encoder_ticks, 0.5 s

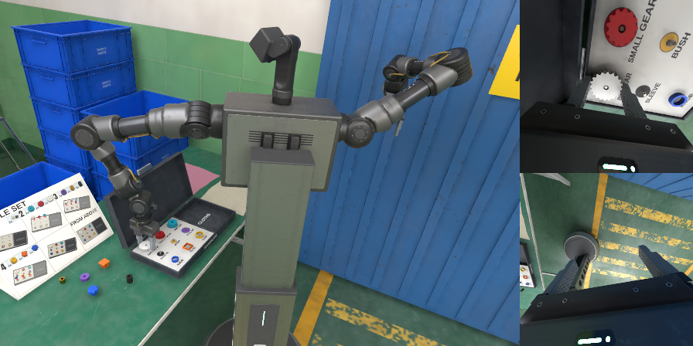R joints -12 126 12 120 -69 29 133, 374 -493 1299, 0 0 -100, -1 -100 0, 110. L joints 34 80 -124 116 0 -35 -111, 93 479 854, 0 1 -100, -45 -89 -1, 53. Torso joints 933. Base. Camera -997 122 1845, 87 -6 -50, -3 -100 8
1917,3477,2183,3413,1261,2376,3564,110,2431,2960,641,3373,2043,1651,786,53,933,0,0,2048

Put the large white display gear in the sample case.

1918,3477,2183,3412,1261,2377,3563,110,2434,2964,644,3377,2032,1655,790,68,933,0,0,2048
